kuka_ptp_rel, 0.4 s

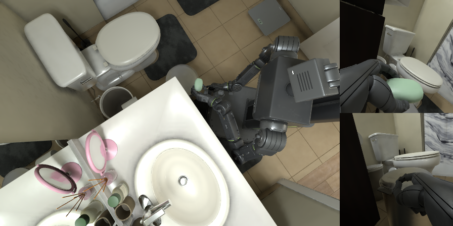R joints -15 23 -56 73 69 45 12, 282 -71 386, 50 65 -57, 86 -46 23, 0, tips 28 65 79, 24 92 101, 5 34 54, -8 32 50, -18 31 46. L joints -3 23 -49 128 -20 -52 104, 389 -33 657, 31 -79 -53, -93 -36 0, 45, tips 12 -12 104, 19 -68 105, 5 -70 105, -9 -36 47, -19 -35 43. Torso joints 506. Camera 510 276 1847, 1 -10 -99, -98 -20 1

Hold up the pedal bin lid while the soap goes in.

R: PTP_REL {A1 -0.65, A2 0.62, A3 0.40, A4 1.95, A5 0.83, A6 -0.47, A7 -1.42}
L: PTP_REL {A1 0.55, A2 0.00, A3 -0.12, A4 0.76, A5 0.53, A6 -1.08, A7 -0.28}
L: GRIP(29.9)
SET_torso({t1 -35.4})
